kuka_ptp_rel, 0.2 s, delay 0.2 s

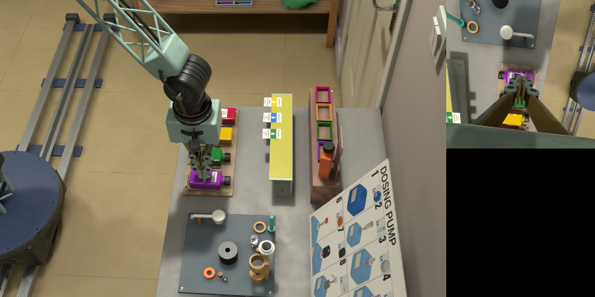R joints 14 57 87 0 36 78, 890 -206 60, 0 0 -100, -100 3 0, 0. Torso joints 166. Camera 1079 -990 1204, -10 60 -80, 99 8 -6

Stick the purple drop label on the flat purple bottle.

GRIP(21.4)
